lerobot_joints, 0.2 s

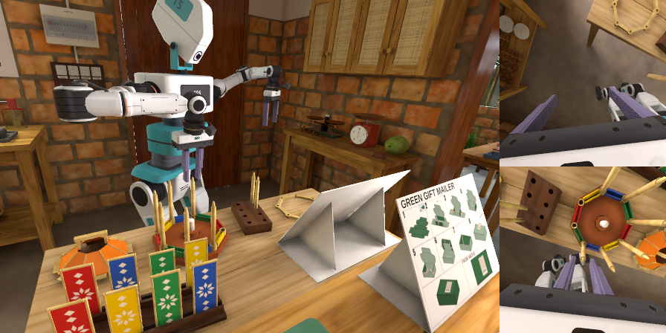R joints 96 69 -94 130 -81 90 85, 317 -257 189, -10 5 -99, -40 -92 0, 34. L joints -15 109 30 117 -68 94 -145, 350 375 300, 0 0 -100, 0 -100 0, 128. Torso joints 368. Base. Camera 837 -899 538, -40 85 -35, 90 44 6
{"right_j1.pos": 96.2, "right_j2.pos": 68.6, "right_j3.pos": -94.1, "right_j4.pos": 129.9, "right_j5.pos": -80.8, "right_j6.pos": 90.2, "right_j7.pos": 84.6, "right_grip.pos": 27, "left_j1.pos": -15.0, "left_j2.pos": 108.5, "left_j3.pos": 29.7, "left_j4.pos": 117.3, "left_j5.pos": -67.8, "left_j6.pos": 93.6, "left_j7.pos": -144.8, "left_grip.pos": 100, "t1.pos": 368.4, "forward.pos": 0.0, "left.pos": 0.0, "turn_left.pos": 0.0}

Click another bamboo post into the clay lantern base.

{"right_j1.pos": 98.9, "right_j2.pos": 66.0, "right_j3.pos": -91.3, "right_j4.pos": 127.6, "right_j5.pos": -76.5, "right_j6.pos": 93.6, "right_j7.pos": 84.6, "right_grip.pos": 27, "left_j1.pos": -15.1, "left_j2.pos": 108.6, "left_j3.pos": 29.7, "left_j4.pos": 117.2, "left_j5.pos": -67.7, "left_j6.pos": 93.5, "left_j7.pos": -144.8, "left_grip.pos": 100, "t1.pos": 368.4, "forward.pos": -0.1, "left.pos": 0.0, "turn_left.pos": 0.0}
